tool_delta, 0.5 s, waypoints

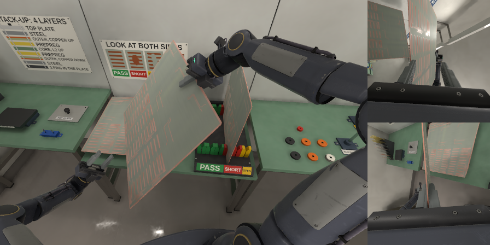R 1 348 498, -66 68 32, 75 64 19, 2. L -341 664 420, 70 -56 44, -53 -82 -21, 52. Base. Head -14 47. Camera 924, 0 73 68, 100 0 0

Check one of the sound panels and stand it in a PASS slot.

R528545486448512491499 L512466433534547513500 B500500500 E500500
